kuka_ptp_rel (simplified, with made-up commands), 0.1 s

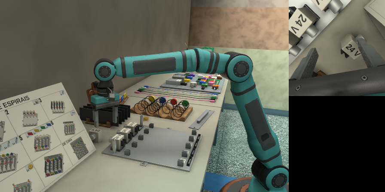R joints -17 21 74 0 84 60, 836 236 940, 0 0 -100, 69 73 0, 78. Base. Camera 543 1214 1348, 13 -95 -27, -99 -14 2

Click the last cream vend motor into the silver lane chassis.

PTP_REL {A1 0.14, A2 1.15, A3 -1.48, A4 -0.03, A5 0.42, A6 -7.11}
